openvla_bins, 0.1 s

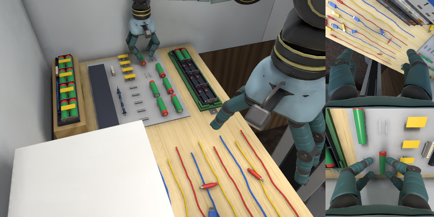R -69 -202 898, -1 69 72, -95 21 -21, 27, tips 19 -22 131, 19 22 131, -19 22 131, -19 -22 131. L 144 44 363, 0 69 73, -73 -49 47, 112, tips 19 66 131, 19 -66 131, -19 -66 131, -19 66 131. Base. Camera 561, 0 -69 -73

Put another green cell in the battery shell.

127 128 128 128 129 128 61 128 128 128 128 128 128 128 128 128 128 128 128 128 128 128 128 128 128 255 128 128 128 128 128 128 128 128 128 128 128 128 128 128 128
